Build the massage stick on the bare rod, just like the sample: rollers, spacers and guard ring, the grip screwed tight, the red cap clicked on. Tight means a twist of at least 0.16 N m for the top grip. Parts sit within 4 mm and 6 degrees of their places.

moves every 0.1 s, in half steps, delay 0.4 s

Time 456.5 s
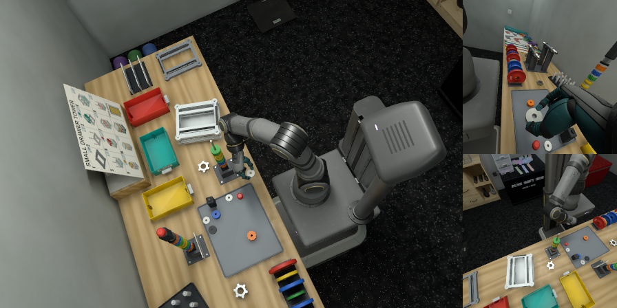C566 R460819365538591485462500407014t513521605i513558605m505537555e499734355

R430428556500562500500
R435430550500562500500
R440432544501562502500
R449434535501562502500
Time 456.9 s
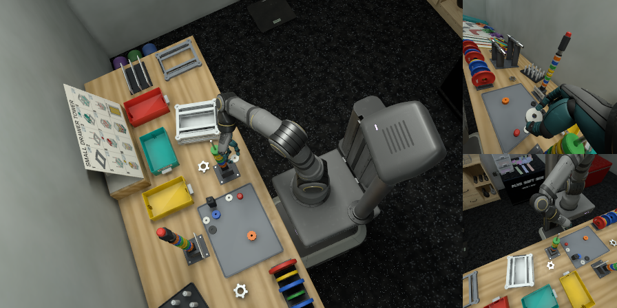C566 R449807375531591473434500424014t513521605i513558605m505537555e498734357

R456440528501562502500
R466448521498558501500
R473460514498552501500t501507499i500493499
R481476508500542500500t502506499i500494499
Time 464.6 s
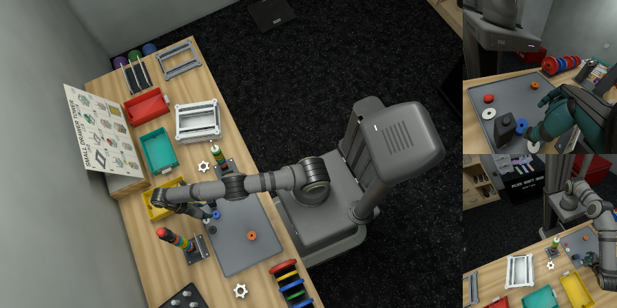C566 R413853337528592528571500429029t513510605i512568605m505537562e453786339

R501520502
R500508500500500500500
hold
R500500500
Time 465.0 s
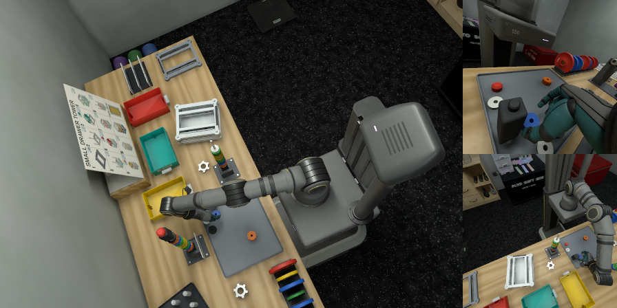C566 R417868338524591533580500440029t513510605i512568605m505537562e453792336

hold
hold
hold
hold
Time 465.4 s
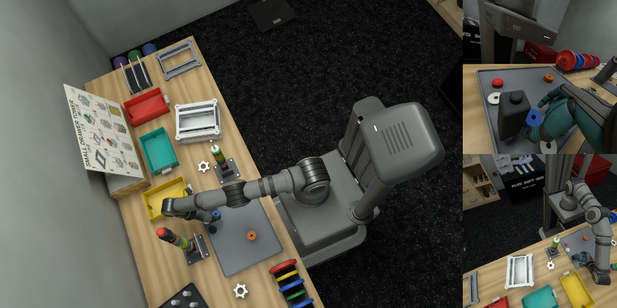C566 R417871338524591533580500441029t513510605i512568605m505537562e453794336

R501498502
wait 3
R503506498
R505512497
R507520495
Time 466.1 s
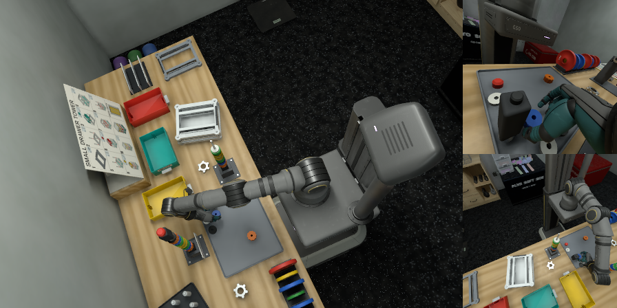C566 R417871338524591533580500441029t513510605i512568605m505537562e453794336

R505522497
R502520499
R500516500
hold
hold
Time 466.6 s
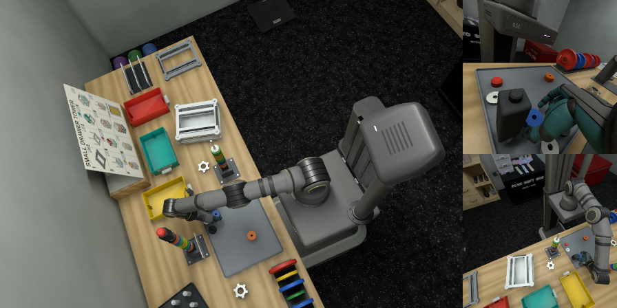C566 R418873337524591533580500441029t513510605i512568605m505537562e453795336

hold
hold
Rt499505500i500495500
hold
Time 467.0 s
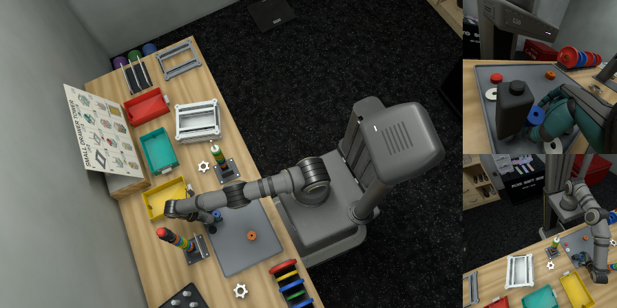C566 R418876337524591533580500441029t513510605i512568605m505537562e453797336

Rt500505500i500495500
Rt500505500i500494500
Ri500498500
Ri501496499
Rt501508498i501491498m500500498
Rt501512497i501487497m500500497
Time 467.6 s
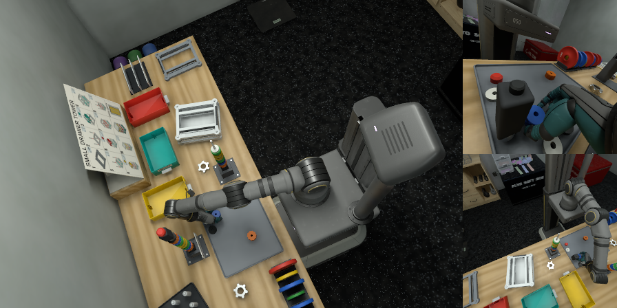C566 R418876337524591533580500441023t512514605i512564605m505537562e453797336

Ri501488498
Rt501513498i502487498m500500497
hold
Rm500500497
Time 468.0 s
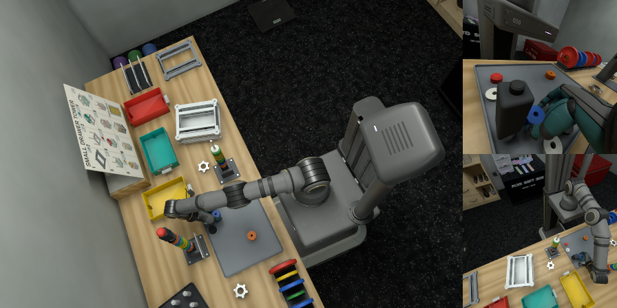C566 R418876337524591533580500441021t512516605i513562605m505537562e453797336

hold
hold
R500484500m500500498
R500464500
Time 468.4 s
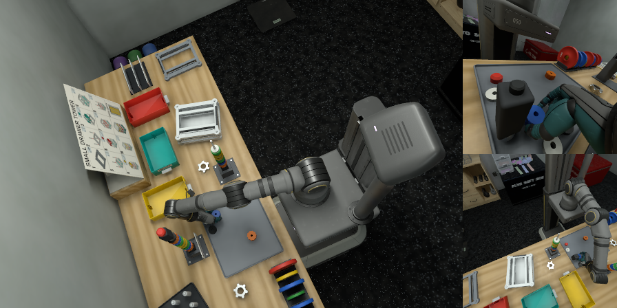C566 R418876337524591533580500441020t513516604i513562605m506537558e453797336

R502436496500508500500
R504416492500516500500m500501498
R506404488500530500500
R508400487500542500500
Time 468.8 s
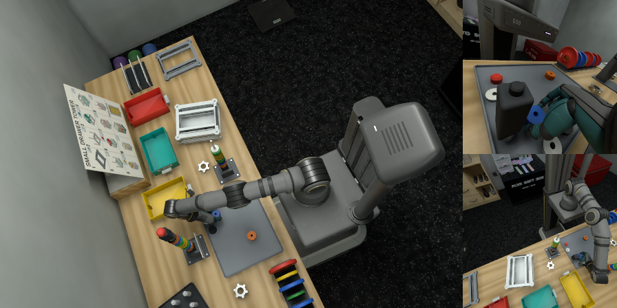C566 R418874337524591533580500441020t513516605i513562605m506537555e453797336

R508402494502552499500
R509404506500560497500e524416517
R510408518499562498500
R508412526499564498500
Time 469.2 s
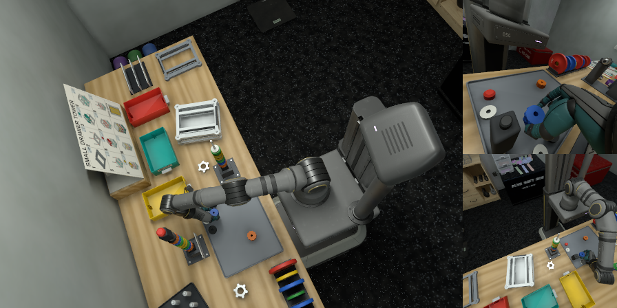C566 R419863336526592531575500434021t513516605i513562605m506538553e454785336

R508416536499564498500
R507418541500564500500
R508420546500564500500
R508420550500564500500
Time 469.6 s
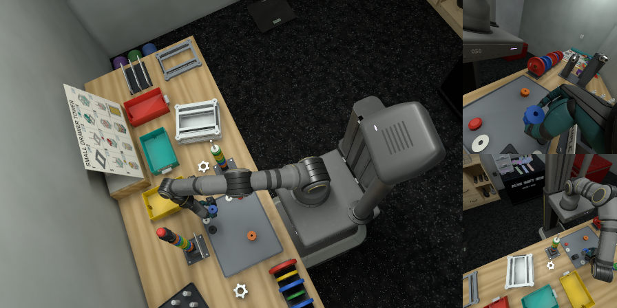C566 R421845336536591519546500411021t513516605i513562605m506538553e458770338

R508422553499564498500
R508424558499564498500
R508426558499562498500e551450521
R509426559500562500500e553454517
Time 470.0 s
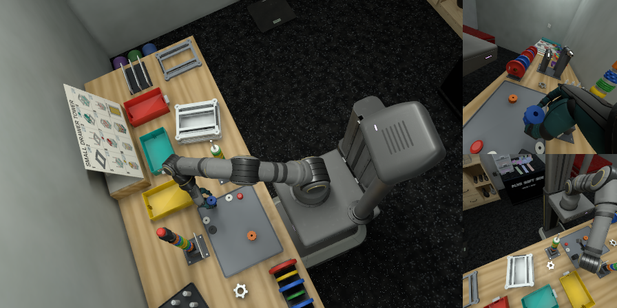C566 R422831343540592504510500401021t513516605i513562605m506538553e464758344

R509426559500562500500
R511428561500564500500
R511428561499564498500
R510430564499564498500
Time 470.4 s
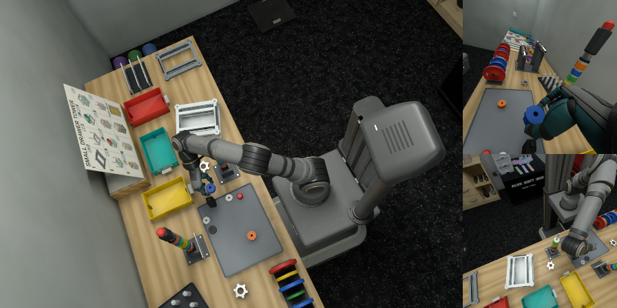C566 R424818352539591489473500404021t513516605i513562605m506538553e473748349

R510432564500562500500
R510432564500562500500
R510434564502562499500
R510436564502564499500
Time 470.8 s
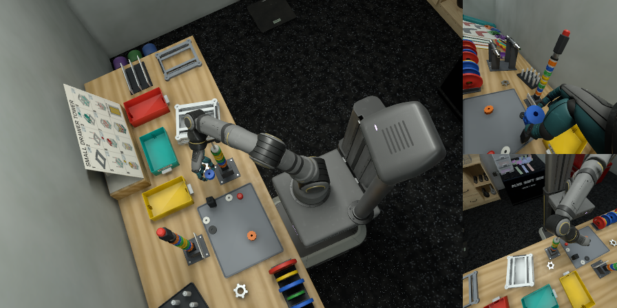C566 R426806361532591475439500421021t513516605i513562605m506538553e483741352

R508438565500564500500
R510442564500562500500
R509452559500558500500
R507462551500552500500
